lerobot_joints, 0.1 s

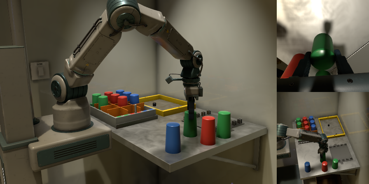R joints -104 -44 -118 109 -47 57 47, 467 -248 88, 0 0 -100, 63 77 0, 46. Torso joints 572. Base. Camera -288 -1002 413, 54 81 -21, 83 -56 -3
{"j1.pos": -104.0, "j2.pos": -44.3, "j3.pos": -118.2, "j4.pos": 109.3, "j5.pos": -47.5, "j6.pos": 56.8, "j7.pos": 47.3, "grip.pos": 42, "t1.pos": 572.2, "forward.pos": 0.0, "left.pos": 0.0, "turn_left.pos": 0.0}

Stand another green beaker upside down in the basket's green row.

{"j1.pos": -104.0, "j2.pos": -44.4, "j3.pos": -118.2, "j4.pos": 109.3, "j5.pos": -47.5, "j6.pos": 56.9, "j7.pos": 47.3, "grip.pos": 40, "t1.pos": 572.2, "forward.pos": 0.1, "left.pos": 0.0, "turn_left.pos": 0.0}
